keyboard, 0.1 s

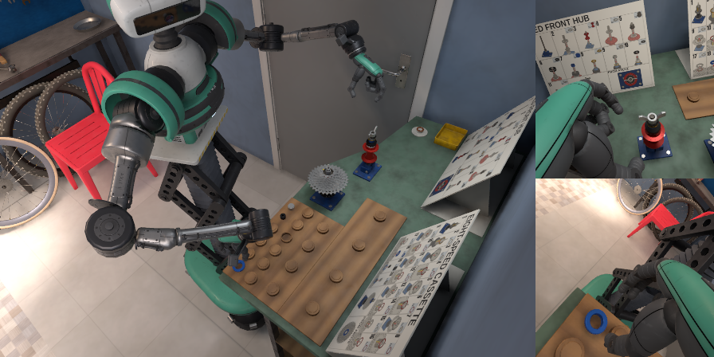R -192 903 536, -1 100 1, -86 -2 51, 54, tips 15 12 124, 23 81 126, 6 81 126, -10 40 66, -22 40 59. L 242 724 977, -19 90 -38, -89 1 46, 40, tips 15 -9 117, 15 -85 118, 6 -43 75, -9 -40 66, -21 -39 60. Base. Camera 995, -8 74 67, 99 10 0

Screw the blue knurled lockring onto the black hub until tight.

R> a1 f7 q4 L> x1
